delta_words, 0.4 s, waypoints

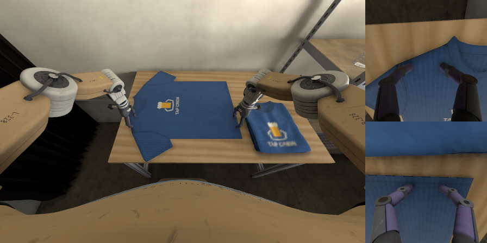R 322 621 399, 0 100 0, -1 0 -100, 57, tips 0 -37 146, 0 37 146. L -301 619 402, 0 100 0, 1 0 100, 58, tips 0 38 146, 0 -37 146. Base. Head 0 57. Camera 645, 0 84 54, 100 0 0

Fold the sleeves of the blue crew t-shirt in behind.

R right 1 down 10 away 1 tipaway 0 open 1t500500500i500500500 L down 11 away 1 tipaway 0 close 1t500500500i500500500 B500500500
